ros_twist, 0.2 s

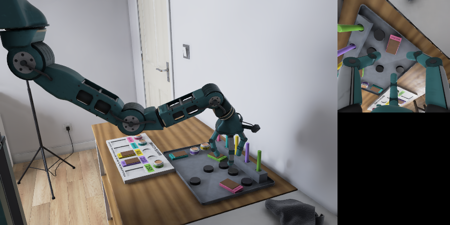R 659 -148 133, 0 0 -100, -99 -11 0, 68, tips 0 -43 152, 36 21 152, -36 21 152. Base. Camera 170 -941 618, 31 89 -32, 94 -34 -6

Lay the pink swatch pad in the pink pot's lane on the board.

twist: {linear: {x: -0.001, y: 0.000, z: -0.116}, angular: {x: 0.00, y: 0.00, z: 0.00}}
gripper: {position: 0.068}
thumb: {thumb_x: 0.000, thumb_y: 0.000, thumb_z: 0.000}
index: {index_x: 0.000, index_y: 0.000, index_z: 0.000}
middle: {middle_x: 0.000, middle_y: 0.000, middle_z: 0.000}
cmd_vel: {linear: {x: 0.000, y: 0.000}, angular: {z: 0.00}}
